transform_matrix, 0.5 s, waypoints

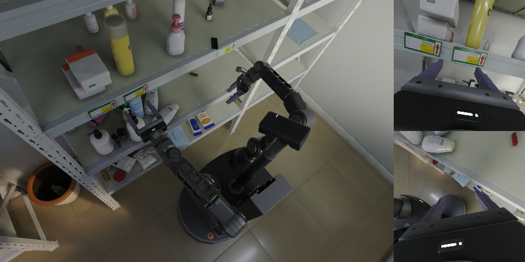R 396 -241 1190, 21 41 -89, 71 -68 -15, 88. L 446 305 1444, 100 0 4, 0 -100 1, 92. Camera -88 498 2312, 32 -35 -88, -59 -80 10
right matrix: 0.669 0.713 0.210 0.396 0.600 -0.685 0.414 -0.241 0.439 -0.150 -0.886 1.190; gripper: 0.088
left matrix: -0.044 0.005 0.999 0.446 0.006 -1.000 0.005 0.305 0.999 0.007 0.044 1.444; gripper: 0.092

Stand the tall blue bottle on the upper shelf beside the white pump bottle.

right matrix: 0.669 0.713 0.210 0.396 0.600 -0.685 0.413 -0.240 0.438 -0.150 -0.886 1.190
left matrix: -0.035 0.137 0.990 0.564 -0.004 -0.991 0.137 0.235 0.999 0.001 0.035 1.306
